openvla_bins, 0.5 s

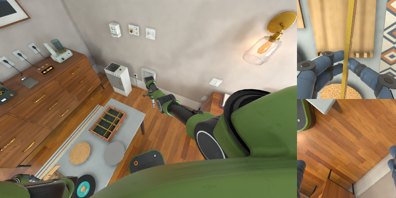R 28 19 1017, 0 55 84, -32 -79 52, 126, tips 0 -75 146, 12 74 147, -12 74 147. L -752 566 678, 14 62 77, -81 -37 44, 0, tips 0 8 144, 12 -9 146, -12 -9 146. Base. Camera 1010, 0 -54 -84

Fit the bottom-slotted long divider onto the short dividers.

128 128 128 128 128 128 255 128 128 128 128 128 128 128 128 128 187 57 169 128 202 247 0 128 128 128 128 128 128 128 128 128 128 128 128
